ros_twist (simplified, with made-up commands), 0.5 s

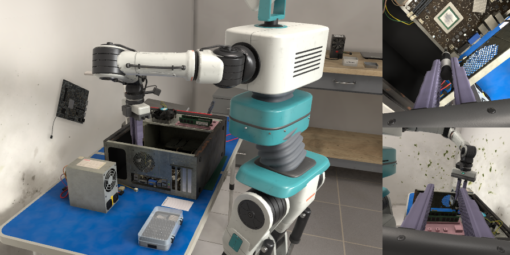R 448 -223 352, -23 97 1, 97 23 0, 42. L 442 243 158, -1 0 -100, -98 18 1, 17. Base. Camera -555 1032 739, 63 -68 -38, -73 -68 1

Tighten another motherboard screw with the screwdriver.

right_twist: {linear: {x: 0.000, y: 0.000, z: 0.000}, angular: {x: 0.00, y: 0.00, z: 0.00}}
right_gripper: {position: 0.042}
left_twist: {linear: {x: -0.001, y: 0.000, z: 0.001}, angular: {x: 0.01, y: -0.01, z: 2.01}}
left_gripper: {position: 0.000}
cmd_vel: {linear: {x: 0.000, y: 0.000}, angular: {z: 0.000}}
